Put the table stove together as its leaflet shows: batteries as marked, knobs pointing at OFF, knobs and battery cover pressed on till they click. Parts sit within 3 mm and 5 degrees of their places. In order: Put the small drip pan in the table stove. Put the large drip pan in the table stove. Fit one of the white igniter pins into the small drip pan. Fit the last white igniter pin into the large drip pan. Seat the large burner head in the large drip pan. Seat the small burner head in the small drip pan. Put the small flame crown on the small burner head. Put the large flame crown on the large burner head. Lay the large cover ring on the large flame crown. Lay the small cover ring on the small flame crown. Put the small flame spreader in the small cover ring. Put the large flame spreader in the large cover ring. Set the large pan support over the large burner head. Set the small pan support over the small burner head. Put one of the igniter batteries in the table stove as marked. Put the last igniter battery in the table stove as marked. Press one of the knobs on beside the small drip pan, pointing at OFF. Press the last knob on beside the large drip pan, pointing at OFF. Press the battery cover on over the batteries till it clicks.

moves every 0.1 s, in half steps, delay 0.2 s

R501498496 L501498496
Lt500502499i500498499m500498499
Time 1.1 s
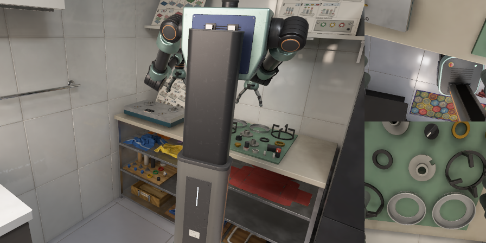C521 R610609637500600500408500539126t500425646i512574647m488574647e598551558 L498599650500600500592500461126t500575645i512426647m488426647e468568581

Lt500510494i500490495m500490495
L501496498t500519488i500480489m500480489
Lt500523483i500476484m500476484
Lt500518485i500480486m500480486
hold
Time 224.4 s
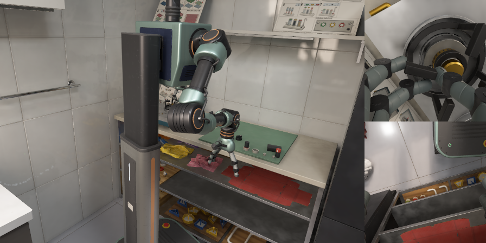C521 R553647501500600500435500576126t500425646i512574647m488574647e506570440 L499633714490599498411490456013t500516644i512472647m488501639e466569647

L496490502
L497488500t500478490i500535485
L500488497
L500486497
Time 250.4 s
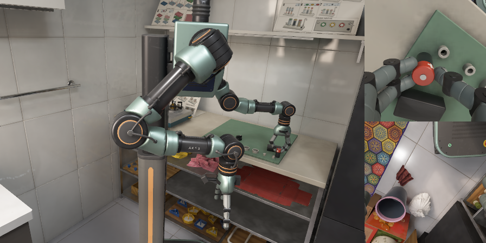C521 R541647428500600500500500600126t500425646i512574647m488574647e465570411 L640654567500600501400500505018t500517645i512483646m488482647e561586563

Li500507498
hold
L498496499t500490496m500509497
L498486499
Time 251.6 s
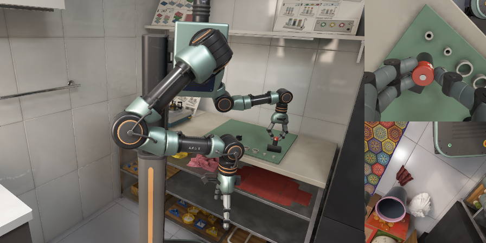C521 R541647428500600500500500600126t500425646i512574647m488574647e465570411 L634636571500600501400500493017t500517645i512483646m488482646e556589567

L476472512499488502500
L487486508
hold
hold
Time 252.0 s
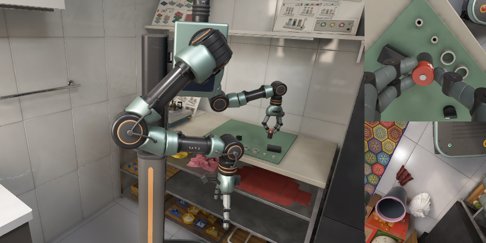C521 R541647428500600500500500600126t500425646i512574647m488574647e465570411 L627629575500600500402500482017t500517645i512483646m488482646e551590573

hold
B499501502
B497505509
B494511519
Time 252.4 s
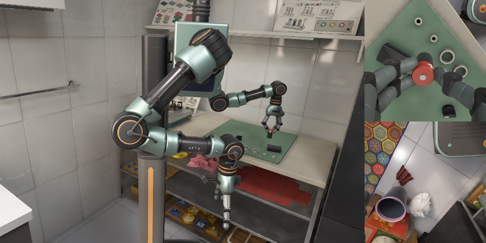C521 R541647428500600500500500600126t500425646i512574647m488574647e465570411 L627629575500600500402500482017t500517645i512483646m488482646e550590573

B490518530
B486524540
B483529550
B480533558
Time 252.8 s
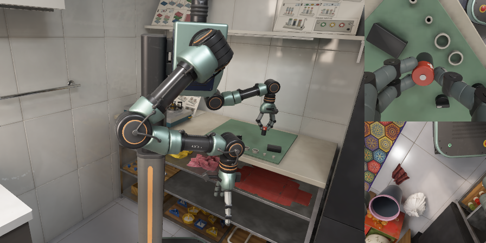C521 R542648433500600500495500600126t500425646i512574647m488574647e467570413 L622629584500600501403500478017t500517645i512483646m488482646e545590579

B478536564
B475539571
B473542577
B471546582
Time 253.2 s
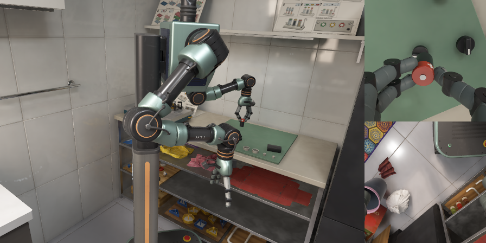C521 R543647457500600500477500597126t500425646i512574647m488574647e472570422 L593629620500600500408500460017t500517645i512483646m488482646e522590598

B470547584
B470547585
B469548587
B470547585
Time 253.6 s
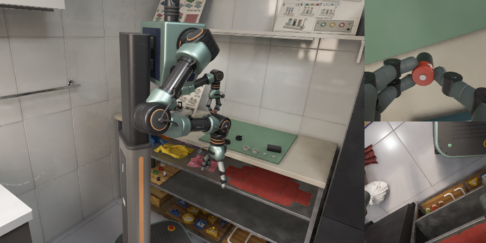C521 R540647481500600500458500591126t500425646i512574647m488574647e478570434 L556629651500600500418500443017t500517645i512483646m488482646e487590617

B471545580
L501496496 B473543578
B475539571
B477536566
